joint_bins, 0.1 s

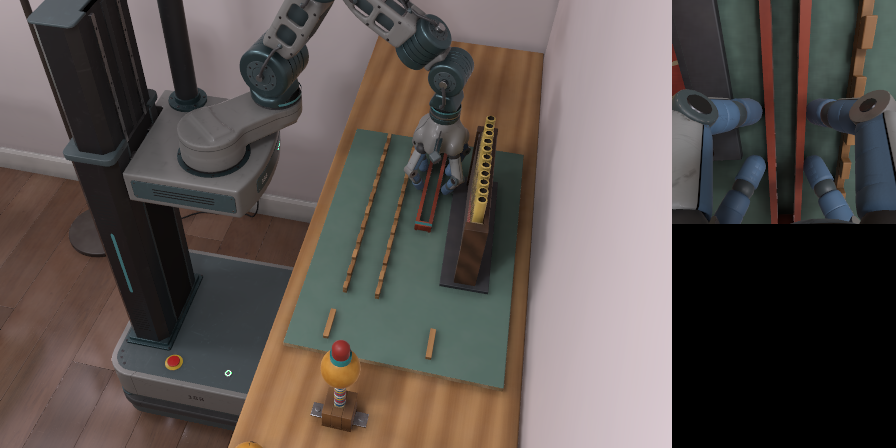R joints -48 61 20 108 0 52 -145, 534 42 871, 0 0 -100, -68 74 0, 59, tips 0 -39 158, 39 0 158, 0 39 158, -38 0 157. Torso joints 535. Base. Camera 552 -1054 1877, -14 67 -73, 98 21 1

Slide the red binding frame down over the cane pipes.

128 128 128 128 128 128 128 85 128 133 128 125 128 128 128 124 128 133 128 128 128 128 128 128
